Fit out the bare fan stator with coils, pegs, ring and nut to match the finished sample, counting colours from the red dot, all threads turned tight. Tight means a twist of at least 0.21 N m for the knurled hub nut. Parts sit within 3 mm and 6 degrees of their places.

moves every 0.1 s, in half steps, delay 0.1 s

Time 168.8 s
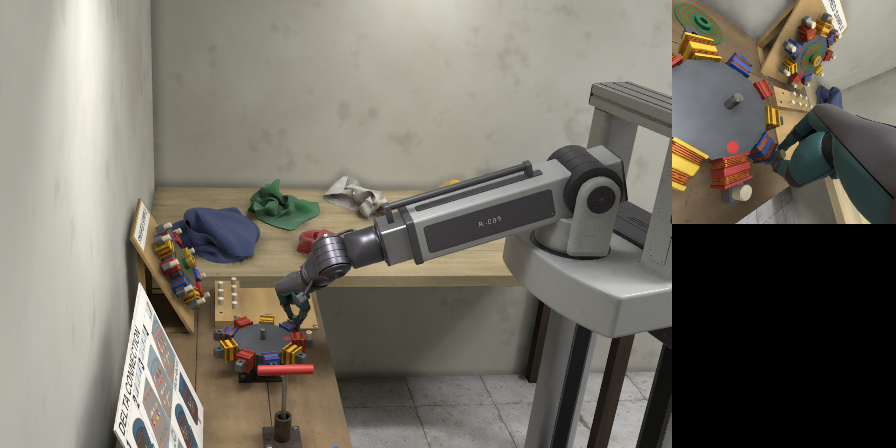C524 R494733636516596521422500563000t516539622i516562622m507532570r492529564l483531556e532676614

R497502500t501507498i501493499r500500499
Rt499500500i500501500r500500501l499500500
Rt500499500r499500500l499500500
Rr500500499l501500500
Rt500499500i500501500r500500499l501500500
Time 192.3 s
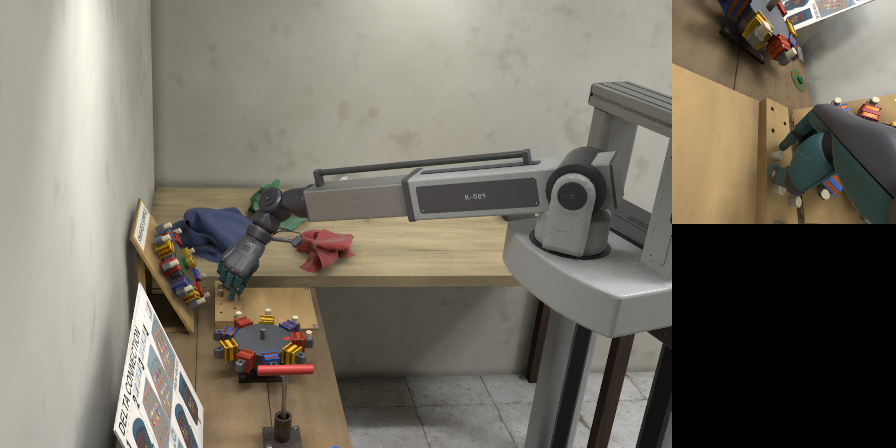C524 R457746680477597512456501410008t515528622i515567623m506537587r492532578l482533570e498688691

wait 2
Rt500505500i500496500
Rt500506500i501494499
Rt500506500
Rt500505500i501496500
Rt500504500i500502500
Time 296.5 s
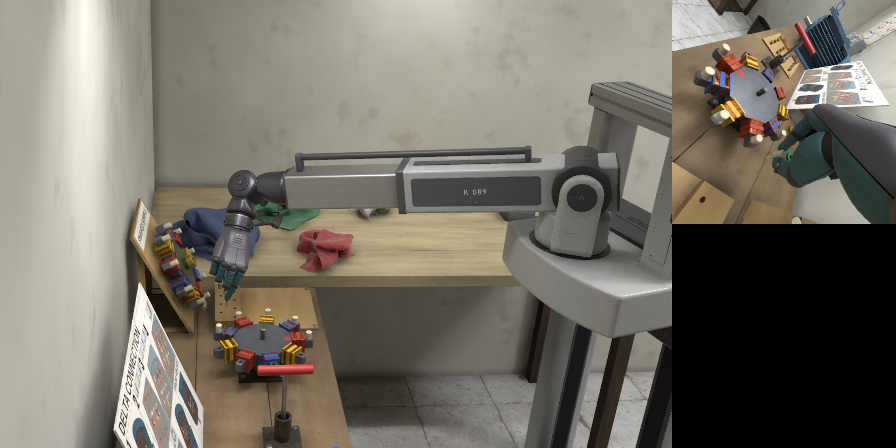C524 R456723637475597496519501402000t515539622i516562622m507533571r492529565l483531557e484669660

R499494392500462500500
R500500395498464499500
R502512408498468499500
R502520426498474499500
R499528455498482499500
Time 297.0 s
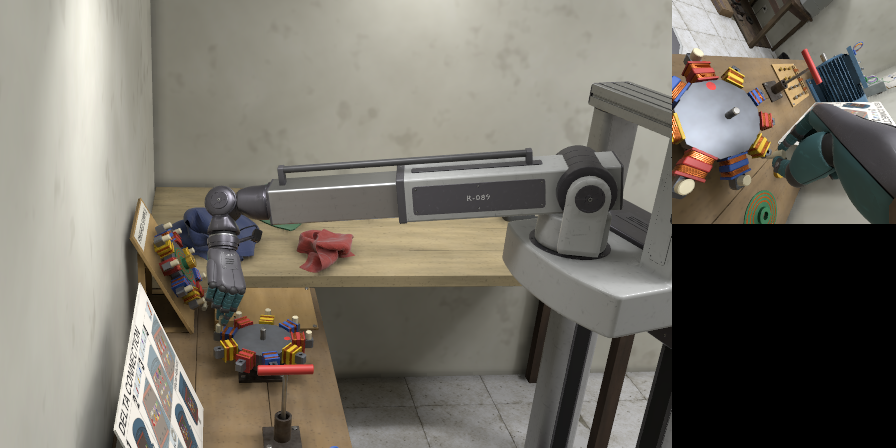C524 R457725612478597489547501412000t515540622i516562622m507532570r492529564l483531557e476670638

R498528480500490500500
R500518494499494502500t502512495i501489497l501500500
Rt501507498i500493499
R499500502500500500500t501506498i500495499m500500501l501500501
Rm500500502r499501500l501500502
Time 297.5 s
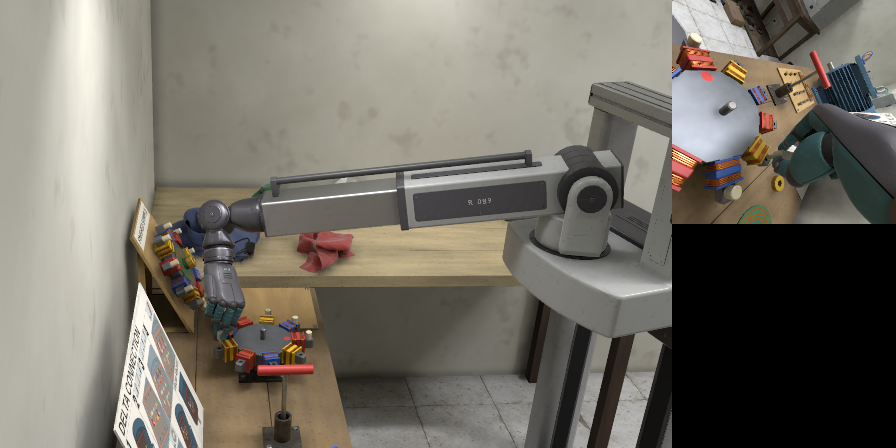C524 R457728609478597487552500415000t515539622i516563622m507532570r492529564l483531557e474674636

R498500499t502506498m500501503l501500503
R498502499
R498504499
R498506499
R497504497
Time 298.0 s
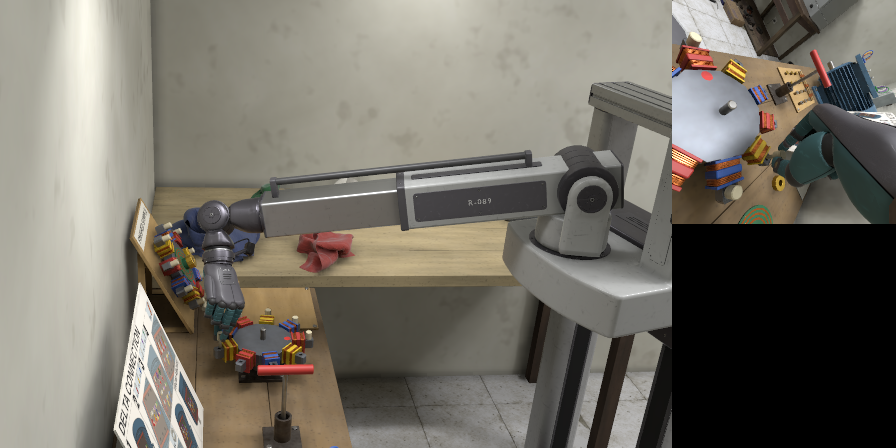C524 R456729609478597487552500414000t515539622i516563622m507533573r492530566l483531558e474674636

R497504497
R498504499m500500501r500500499l501500502
R498504499
R500504500
hold
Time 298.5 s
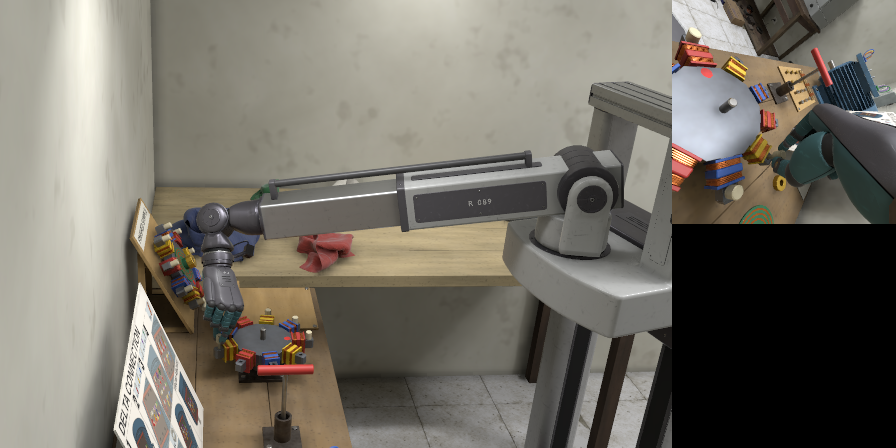C524 R456730608478597487552500414000t515539622i516562622m507533574r492529566l483531559e474675635

hold
hold
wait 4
R499506502
R499514502
R499518502
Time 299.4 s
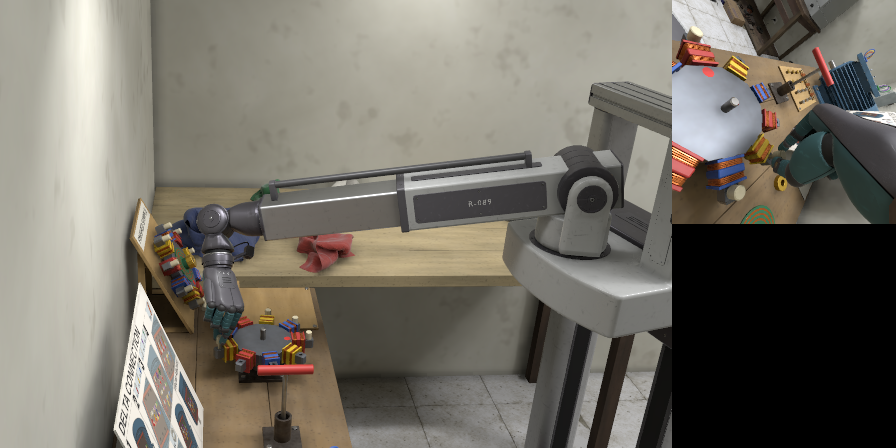C524 R456732609478597487552500414000t515539622i516562622m507533574r492529566l483531559e474676636

R500516500t500506498r500500499
hold
hold
hold
R500502500t500503499i500497500
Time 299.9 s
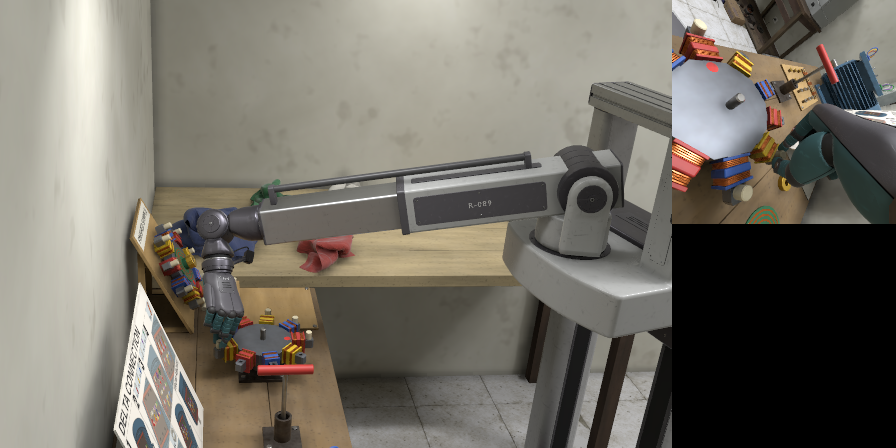C524 R456734609478597487552500414000t515539622i516562622m507533574r492529566l483531559e474678636

Rt501500500i500501500r499500500l500500499
Rt500499500r499500500l500500499
Ri500501500r500500499l501500500
Rt500499500i500501500r501500500l501500501
Rt500499500i500502500
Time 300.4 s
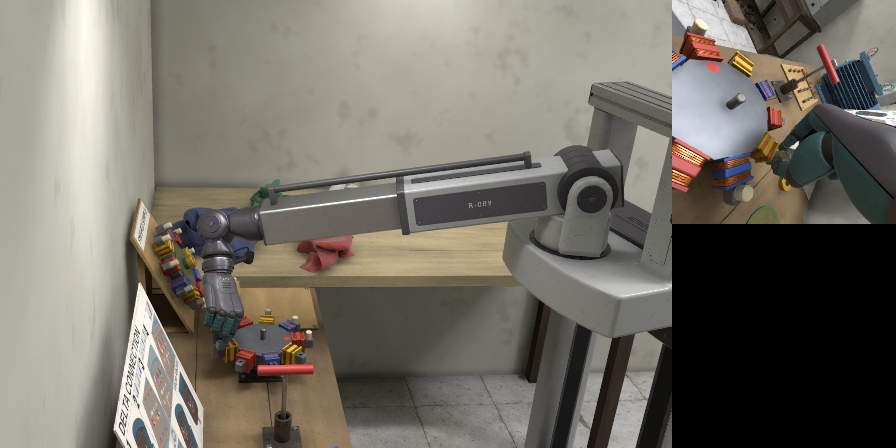C524 R456734609478597487552500414000t515537622i516564622m507533574r492529566l483530559e474678636

Rt500495500i499506501m500500501r500500501l500500501
Rt500489500i499510501m500501503r499500504l500500502
Rt500488499i499513500m500503505r499501507l500501508
Ri500507500m499502509r499501507
Ri500501500r499502507l500501505
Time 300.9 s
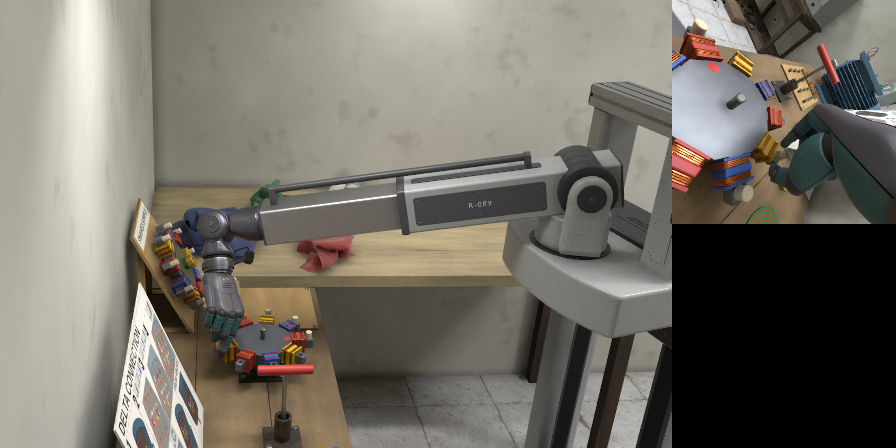C524 R456734609478597487552500414015t515526622i515576623m507535579r492530573l483531565e474678636

Rt500502500i500495500m499501508r499501505l499502506
R499486502i500494500m500501504r500501503
R499468502500502500500t501508499i501490499m500500501r500500499l500501502
R498460521500508500500t500501500i500495499m500500501r501500500l500500501
R493462552500516500500t500501500i500495500r500500499
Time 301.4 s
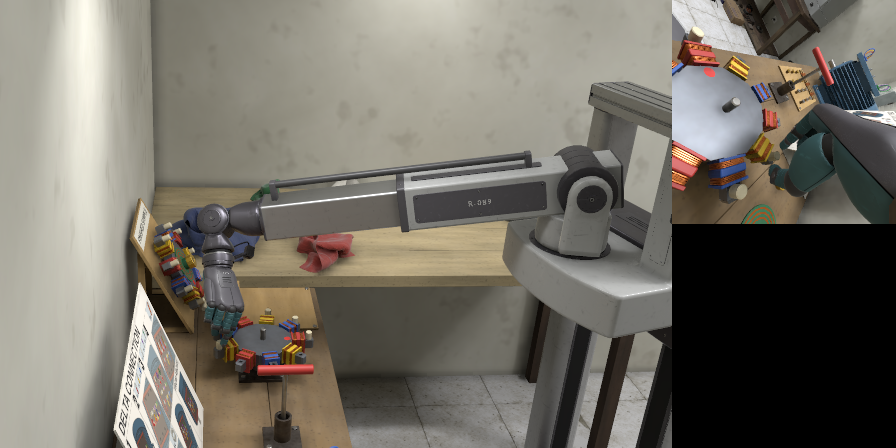C524 R456729611478597488550501413006t515530621i515566623m506536586r491531577l482532569e474674637

R488474579500524500500t501505499i501493499m500499498r500499498l501500499
R487490596500528500500t501511497i502487498m500498496r500499496l502499496
R487502602500528500500t500499500i500503500m500501500r500500501l500500501
R488510605500528500500m500501502
R488514605500528500500l500501502
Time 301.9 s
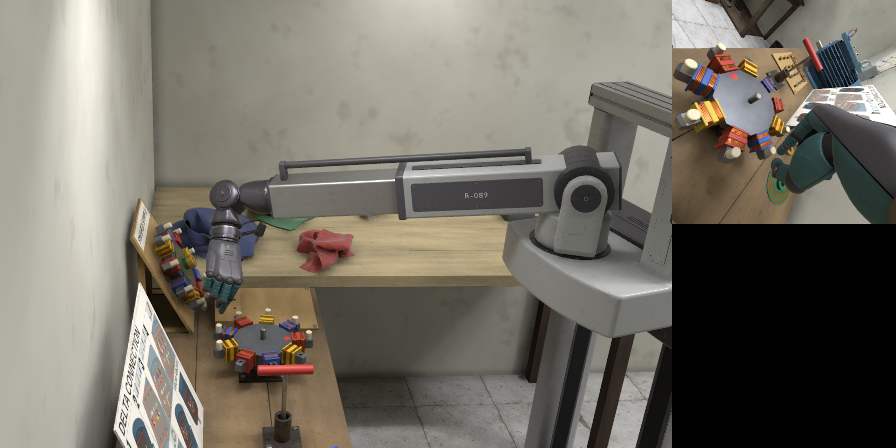C524 R453726635475597493528500404003t515532621i516563622m506536585r492531577l482532569e478672659

R486516603500528500500t500496501l500501502
R486518603503528500500
R487520602503528500500l500500501
R487520602502528501500
R487520599500528500500
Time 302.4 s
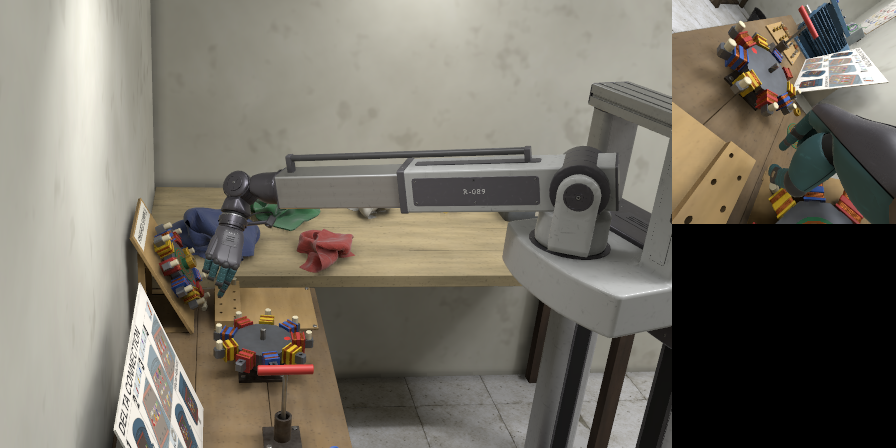C524 R450731662475597499503500400008t515528622i515567623m506536587r492531579l482532571e481676682

R487524599500528500500
R487526599503528500500
R488526595503526500500
R488524582502524501500
R491522563500518500500
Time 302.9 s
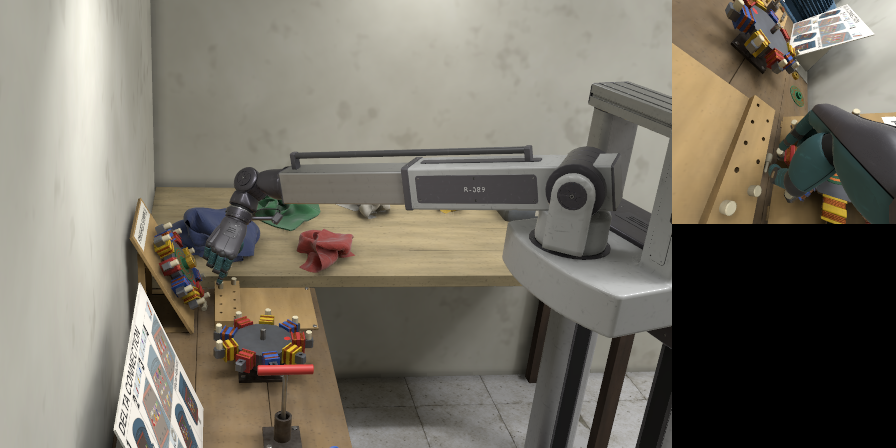C524 R447738688475597505479500402009t515528622i515567623m506536587r492531579l482532571e483682702

R494518545500514500500
R496512526
hold
R498500499
hold
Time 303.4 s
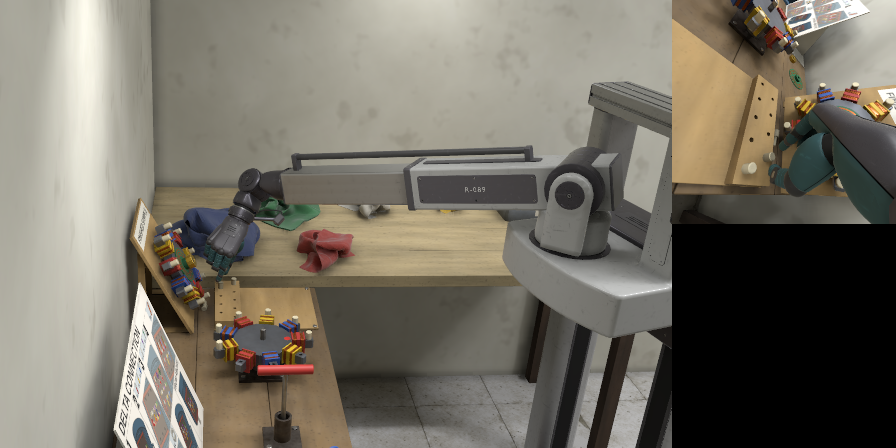C524 R447740694476597507473500404009t515528622i515567623m506536587r492531579l482532571e484684707

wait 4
R500500497
hold
hold
hold
R498506499503502500500
R498514499
R498520499
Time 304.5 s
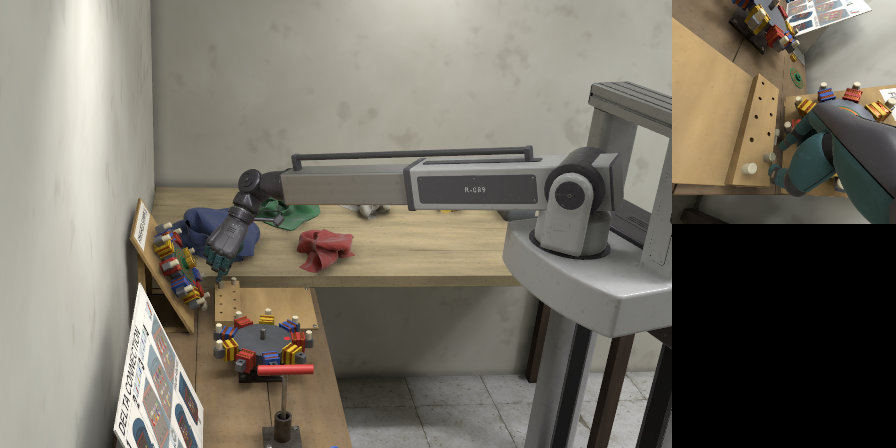C524 R447742694476597508472501404009t515528622i515567623m506536587r492531579l482532571e484685706

R498524499
R498520499
R498514499
hold
hold
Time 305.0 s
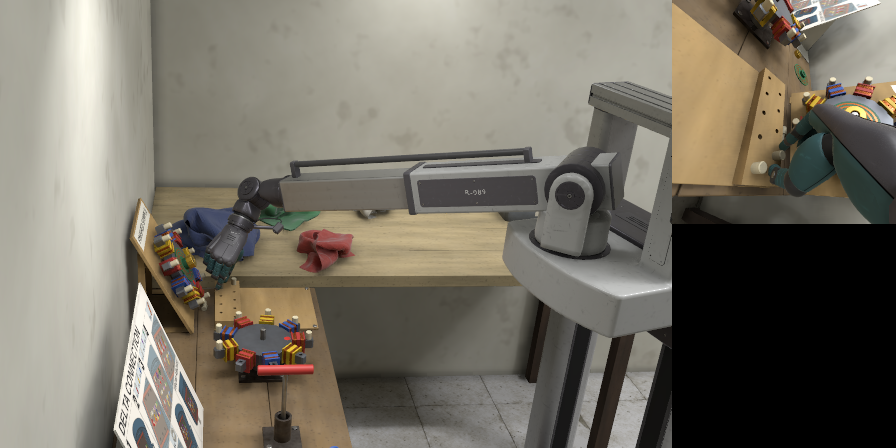C524 R447746694476597508472501404009t515528622i515567623m506536587r492531579l482532571e484689706

hold
Rt500503500i500496499
Rt500505500i501494499
Ri500496499
Rt500504500i500501500
Rt500504500
Rt500504500i500503501
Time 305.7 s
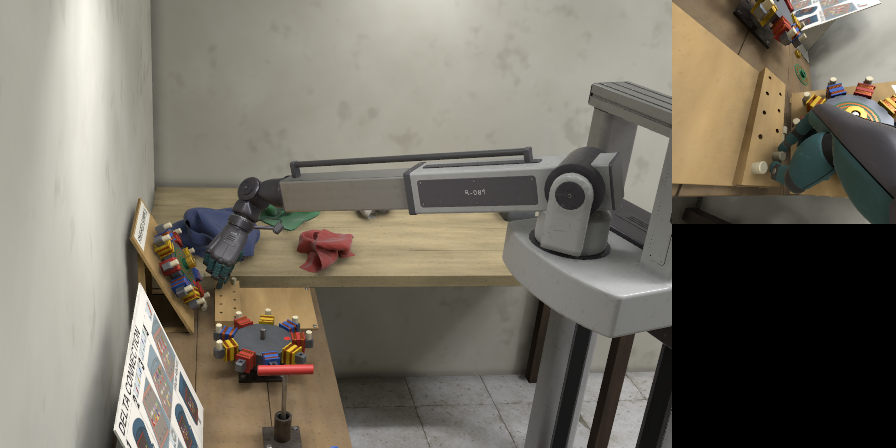C524 R447746694476597508472501404001t515533622i516563622m506536587r492531579l482532571e484689706

Rt499504500i499507501
Rt499504500
Rt500504500
Rt500504500
Rt500504500
